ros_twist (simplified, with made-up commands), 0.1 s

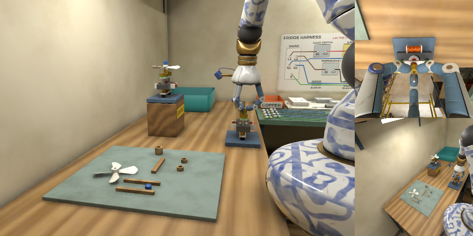R 330 -304 108, 3 0 -100, -37 -93 -1, 14, tips 0 -16 132, 13 7 133, -12 7 132. Base. Camera 211 558 290, 37 -90 -24, -92 -38 -1

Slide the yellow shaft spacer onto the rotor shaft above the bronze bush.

twist: {linear: {x: 0.002, y: 0.004, z: 0.168}, angular: {x: 0.00, y: 0.00, z: 0.00}}
gripper: {position: 0.025}
thumb: {thumb_x: 0.000, thumb_y: 0.000, thumb_z: 0.000}
index: {index_x: 0.000, index_y: 0.000, index_z: 0.000}
middle: {middle_x: 0.000, middle_y: 0.000, middle_z: 0.000}
cmd_vel: {linear: {x: 0.000, y: 0.000}, angular: {z: 0.00}}
